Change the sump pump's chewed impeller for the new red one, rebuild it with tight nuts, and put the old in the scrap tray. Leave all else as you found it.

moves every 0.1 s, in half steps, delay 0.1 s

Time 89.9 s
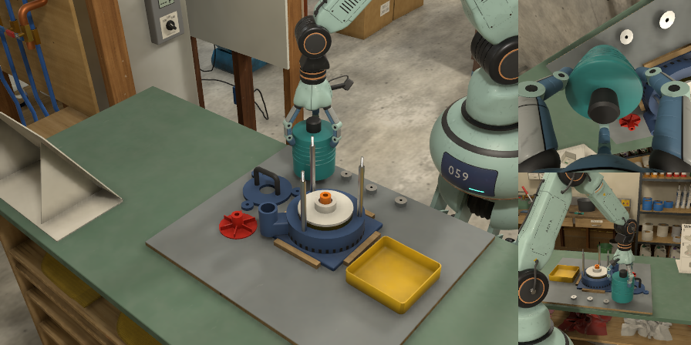C535 R523700565500600500484500401095t500443647i548527646m453526647e589580571

R502504500
R502518500
R502520500
R500520500t500534495i454474484m545475484
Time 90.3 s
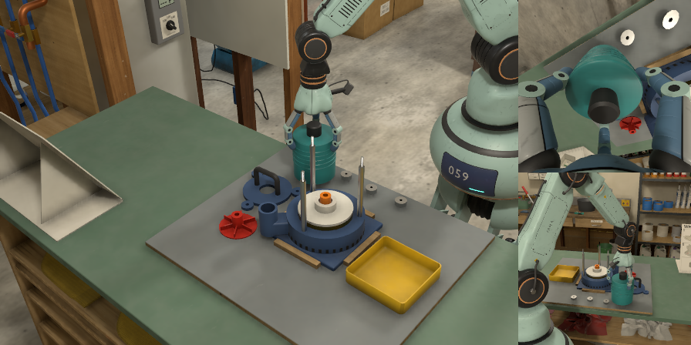C535 R524704565500600500484500401095t500443647i548527646m453526647e587581571

R500510502t500512500i483490499m517491499
Rt500499500i501501500m499500500
Rt500497500i503501500m498501500
Rt500495500i504502500m496502500
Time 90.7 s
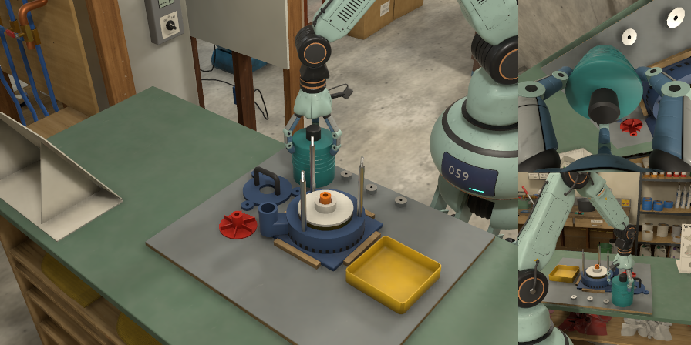C535 R523705565500600500484500401099t500441647i550528647m451527647e585582571

R502500500t500488500i511506500m488507500
Rt500490500i510506500m487508500
Rt500494500i506504500m492505500
Rm499502500
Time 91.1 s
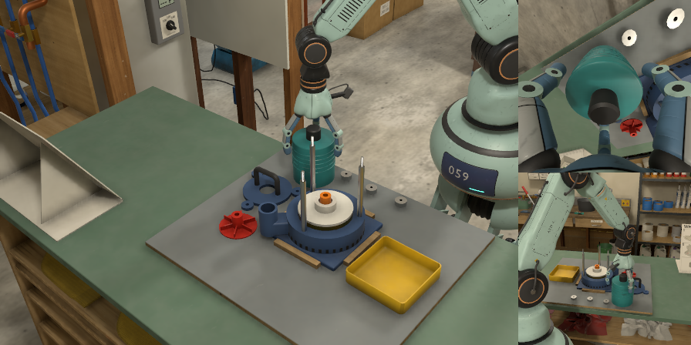C535 R524705565500600500484500401123t500430647i560534647m439535647e586582571

Rt500501500
hold
Rm501499500
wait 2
R500480500
